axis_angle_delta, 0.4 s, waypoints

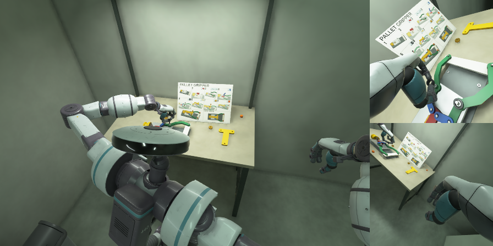R 528 -500 385, 0 0 -100, 81 59 0, 28, tips 22 33 153, 34 82 155, 9 82 154. L 650 422 93, 0 -1 -100, -98 18 0, 8, tips 24 -37 133, 26 -76 135, 9 -56 79. Base. Camera -159 -375 1075, 58 46 -67, 58 -81 -6

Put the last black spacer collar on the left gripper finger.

right position: 0.0 0.0 0.0; gripper: 2.9; thumb: 0.0 0.0 0.0; middle: 0.0 0.0 0.0
left position: 0.0 0.0 -1.0; rotation: -0.98 -0.20 -0.05 0.1; gripper: 0.0; thumb: 0.0 -0.6 -0.2; index: 0.1 0.4 -0.1; middle: 0.0 0.0 0.0
base: 0.0 0.0 0.0
